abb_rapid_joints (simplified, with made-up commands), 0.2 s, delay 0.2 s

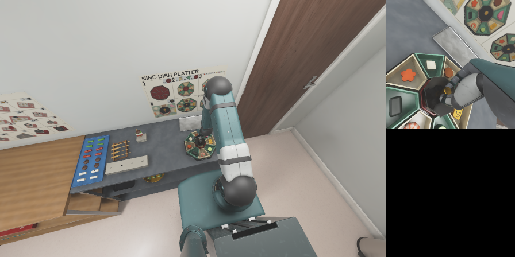R joints 2 59 118 -21 -1, 491 2 93, -22 -1 -98, 98 -1 -22, 7, tips 16 30 124, 16 60 125, 7 45 63. Torso joints 865. Base. Camera 10 159 985, 55 -11 -83, -20 -98 0
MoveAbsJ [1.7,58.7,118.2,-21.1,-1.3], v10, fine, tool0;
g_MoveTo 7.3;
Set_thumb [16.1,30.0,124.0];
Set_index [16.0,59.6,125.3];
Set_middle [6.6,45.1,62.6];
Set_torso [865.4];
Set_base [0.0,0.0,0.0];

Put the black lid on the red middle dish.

MoveAbsJ [1.7,61.0,115.6,-19.4,-2.7], v60, fine, tool0;
g_MoveTo 0.0;
Set_thumb [17.3,40.7,121.1];
Set_index [17.1,50.2,122.2];
Set_middle [6.6,45.1,62.4];
